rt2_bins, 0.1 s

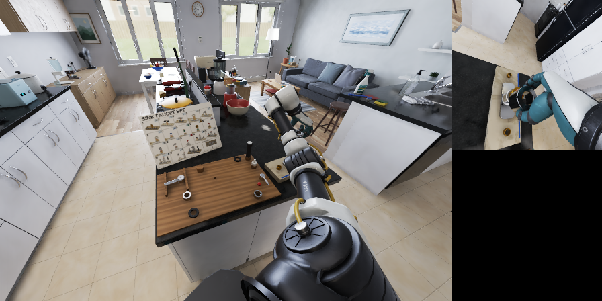R 289 -756 214, 0 1 -100, -69 -72 -1, 49, tips 15 14 124, 24 79 125, 6 78 125, -10 42 56, -22 41 51. Base. Head -42 38. Camera 57 -65 624, 58 -52 -63, -67 -74 0

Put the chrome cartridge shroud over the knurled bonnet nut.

0 122 122 127 127 127 118 162 128 128 128 128 128 128 128 128 128 128 128 128 128 128 128 128 128 128 128 128
